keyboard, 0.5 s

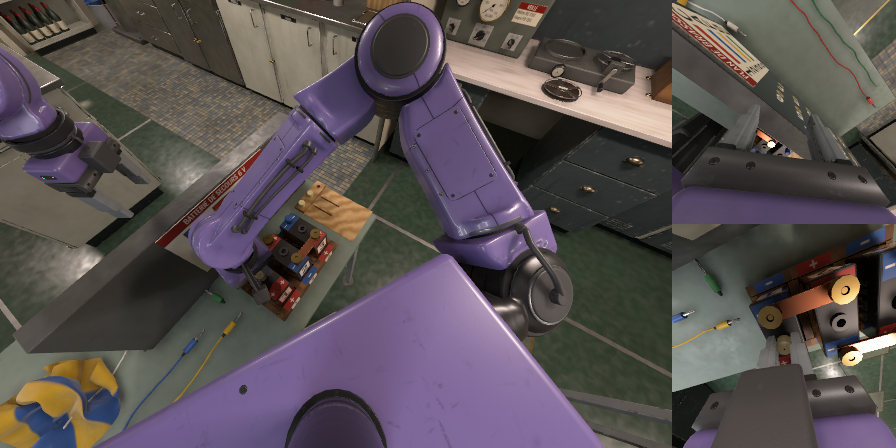R -180 529 145, -1 100 0, 69 0 73, 20. L -384 343 245, 0 100 0, 2 0 100, 66. Base. Head -27 62. Camera 666, 0 88 47, 100 0 0

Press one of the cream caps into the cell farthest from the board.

R> f6 x11
